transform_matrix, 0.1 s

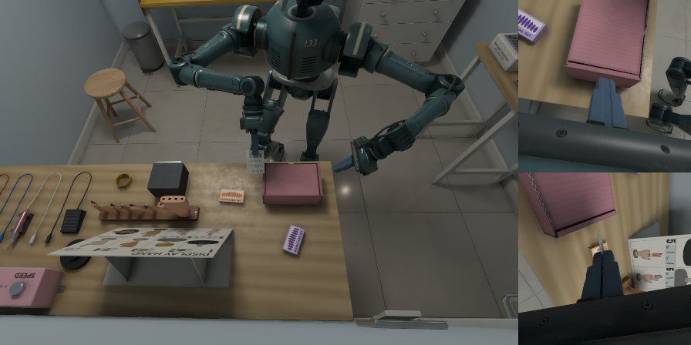R 514 -9 173, 61 22 -76, 72 25 65, 0. L 476 268 146, 24 -61 -75, -95 -31 -5, 0. Base. Camera 958 212 892, -45 -22 -87, -35 94 -5
right matrix: -0.338 0.719 0.607 0.514 0.941 0.255 0.222 -0.009 0.005 0.646 -0.763 0.173; gripper: 0.000
left matrix: 0.205 -0.948 0.243 0.476 -0.724 -0.314 -0.614 0.268 0.659 -0.050 -0.751 0.146; gripper: 0.000
base: 0.000 0.000 0.000

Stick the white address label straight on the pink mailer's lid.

right matrix: -0.340 0.719 0.607 0.512 0.941 0.254 0.225 0.048 0.008 0.647 -0.762 0.172
left matrix: 0.205 -0.948 0.243 0.476 -0.724 -0.314 -0.615 0.268 0.659 -0.050 -0.750 0.146
